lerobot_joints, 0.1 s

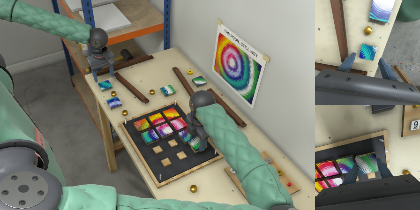R joints 69 29 -91 105 -111 84 81, 680 8 58, 0 0 -100, -6 -100 0, 53. L joints 39 86 -65 118 74 -69 -59, 539 551 63, 0 0 -100, -100 7 0, 68. Torso joints 781. Base. Camera 144 -590 1029, 37 61 -70, 85 -52 -1
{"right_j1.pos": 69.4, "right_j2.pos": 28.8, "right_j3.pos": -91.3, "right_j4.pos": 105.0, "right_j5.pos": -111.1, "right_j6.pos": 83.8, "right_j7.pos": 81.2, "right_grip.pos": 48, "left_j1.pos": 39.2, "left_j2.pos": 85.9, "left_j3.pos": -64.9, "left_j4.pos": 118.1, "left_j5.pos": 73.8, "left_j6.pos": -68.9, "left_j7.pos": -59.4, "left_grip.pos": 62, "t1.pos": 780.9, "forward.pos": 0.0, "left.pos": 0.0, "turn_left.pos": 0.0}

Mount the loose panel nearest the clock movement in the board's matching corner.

{"right_j1.pos": 69.1, "right_j2.pos": 28.7, "right_j3.pos": -92.2, "right_j4.pos": 104.5, "right_j5.pos": -111.6, "right_j6.pos": 82.8, "right_j7.pos": 81.1, "right_grip.pos": 39, "left_j1.pos": 38.2, "left_j2.pos": 84.9, "left_j3.pos": -65.6, "left_j4.pos": 117.1, "left_j5.pos": 72.6, "left_j6.pos": -67.7, "left_j7.pos": -59.2, "left_grip.pos": 62, "t1.pos": 781.0, "forward.pos": 0.0, "left.pos": 0.0, "turn_left.pos": 0.0}
